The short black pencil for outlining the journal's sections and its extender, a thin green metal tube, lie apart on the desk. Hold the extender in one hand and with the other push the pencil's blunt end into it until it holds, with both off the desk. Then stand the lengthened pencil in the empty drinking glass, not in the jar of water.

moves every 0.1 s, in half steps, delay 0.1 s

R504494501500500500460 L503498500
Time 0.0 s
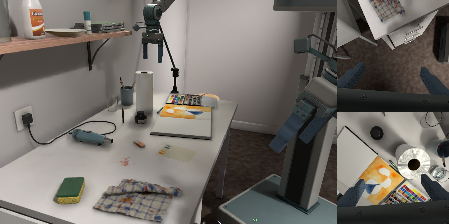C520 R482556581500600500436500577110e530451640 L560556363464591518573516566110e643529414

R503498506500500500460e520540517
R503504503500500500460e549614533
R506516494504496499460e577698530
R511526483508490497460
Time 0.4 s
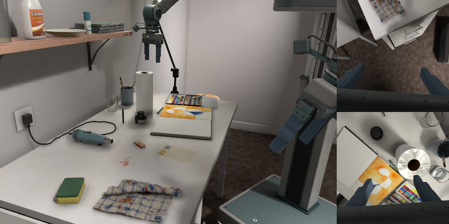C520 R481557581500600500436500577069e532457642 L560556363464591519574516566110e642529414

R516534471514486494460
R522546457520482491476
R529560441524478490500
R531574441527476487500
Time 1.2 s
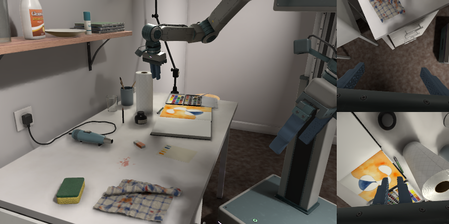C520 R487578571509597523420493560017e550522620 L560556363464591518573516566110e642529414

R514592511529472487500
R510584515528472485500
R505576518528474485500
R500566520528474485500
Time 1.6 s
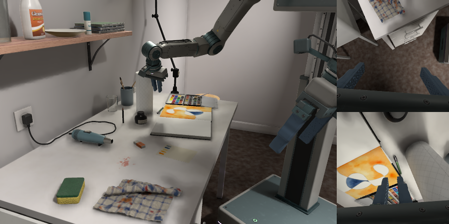C520 R489594573512590542411492544017e557537601 L560556363464591518573516566110e643529414

R498560523528474485500
R498556523528474485500
R499554524527476487500
R500554525521480490500
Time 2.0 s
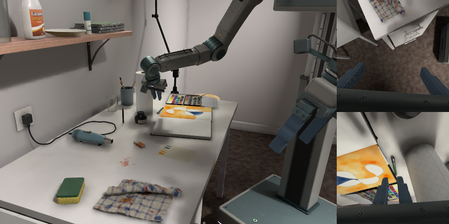C520 R488603576513582555405494531017e558541592 L560556363464591518573516566110e642529414

R500552525515484493500
R502544524510490496500
R503532517
R503518511
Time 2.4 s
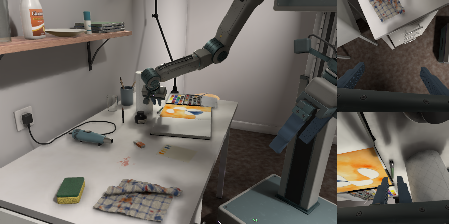C520 R488612579512576564403496523017e559543586 L560556363464591518573516566110e642529414

R502508507
hold
hold
hold
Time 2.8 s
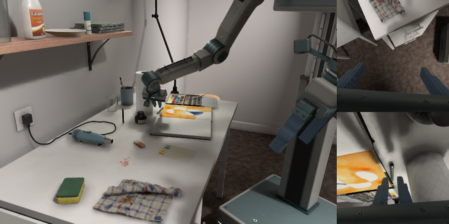C520 R488614581511576564403496522017e559543585 L560556363464591518573516566110e643529414

hold
hold
R503496500
R503494500
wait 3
R503502503
R503510506
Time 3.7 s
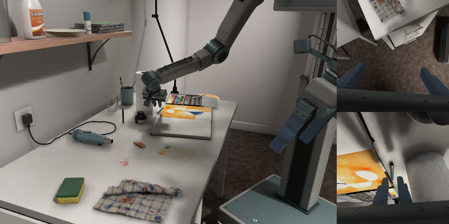C520 R489613581511576564403496522017e559543585 L560556363464591518573516566110e643529414

R504522510
R504530513
R505532515501498499500
R505532515
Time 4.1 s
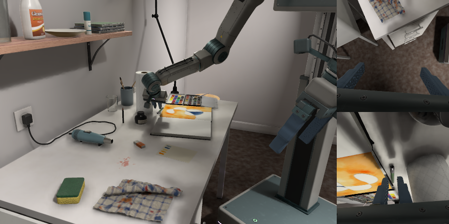C520 R489616582511576564403496522017e559543585 L560556363464591518573516566110e643529414

R503528514
R504524513
R504518510
R504514507
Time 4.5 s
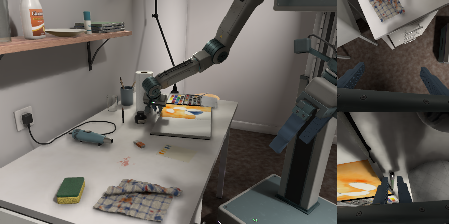C520 R489622584511576564402496522017e558543583 L560556363464591518573516566110e643529414

hold
hold
hold
R504500501499500501484
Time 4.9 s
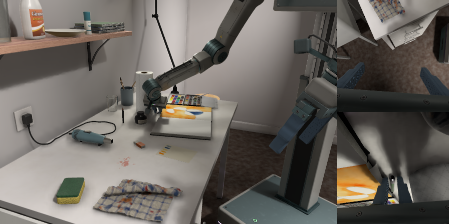C520 R489623585511576565402496522016e558543583 L560556363464591518573516566110e643529414

hold
hold
hold
hold
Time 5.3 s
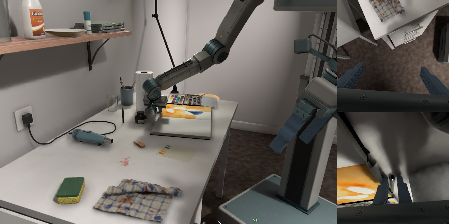C520 R489623585511576564402496522011e558543583 L560556363464591518573516566110e643529414

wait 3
R500492500 L497498506501500501460
R500484494 L493502513501498501460
R500466486499502499500 L483506523504498501460
R499452472497506500500 L477512533507496501460
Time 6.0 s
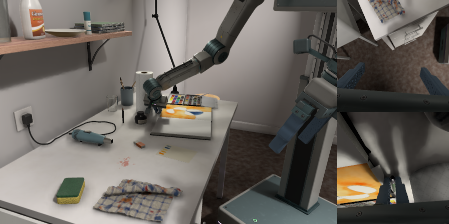C520 R489623585511576564402496522010e559543584 L559556364463591519573516566099e642529415

R502444452493512502500 L467516543509496503460
R506444431489518503500 L463520550510494501460
R510450406482526505500 L459522555510494501500
R513456391476532505500 L457522556511494503500
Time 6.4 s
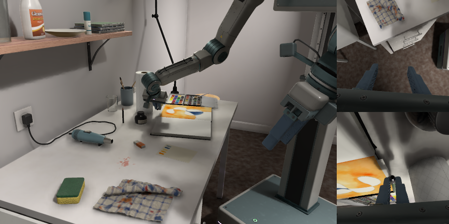C520 R489615578514578561404496527010e558543584 L554559370462590522572513569046e639531418

R516462379473538505500 L456522557511494503500
R516464374472540506500 L456522557511494503500
R516464371472540506500 L457522559511494503500
R514466370470540505500 L457522559511492503500
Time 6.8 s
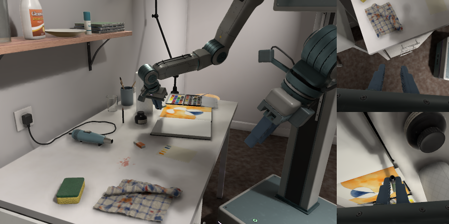C520 R491609559521586546411498545010e557543579 L547563379461588526569510572030e635532424

R516466365470540505500 L457520559511492503500
R516466362470542505500 L456520557511494503500
R513466357470542505500 L456522557511494503500
R513470354472542503500 L456522557511494503500
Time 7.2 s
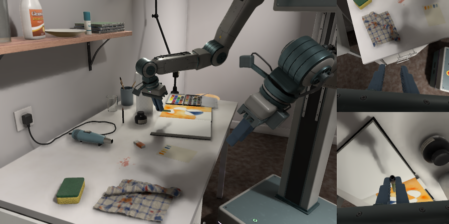C520 R493604538527593526423504564010e555544572 L539567388458586530566506575030e631533430

R511470353472542503500 L457522556511494503500
R513470351472542503500 L456522557510494504500
R510468351472542503500 L457520556510494504500
R510468351472542503500 L456520557511492503500
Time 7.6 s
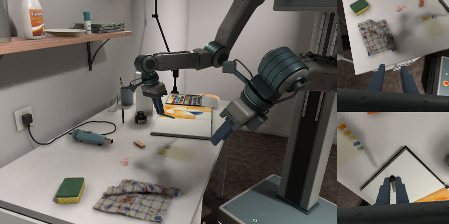C520 R495600514528596504440514579010e555544562 L532571398456583534564502577030e627533435

R510468351472542503500 L457520556511492503500
R508468353472542503500 L456520557511494503500
R507470351472542503500 L456520557511494503500
R507470351472542503500 L456520557511494503500
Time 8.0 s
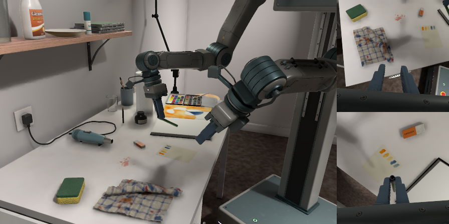C520 R496595489525595483460526588010e556544552 L524575407454580537560498580030e623533440

R507470351472542503500 L456520557511492503500
R506468353470542505500 L457522559511492503500
R506468353470542505500 L457522559511494503500
R506470356472540503500 L457520556510494504500
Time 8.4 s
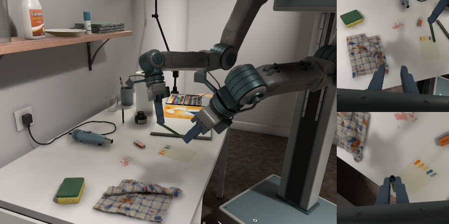C520 R497591465517592464481539590010e560543541 L517579416451577541557493582030e619532445

R503470364475538503500 L461518552509494503500
R502472380477534503500 L466516545509494503500
R504478409482526502500 L474512536507496501500
R503484436486518503500 L482506524
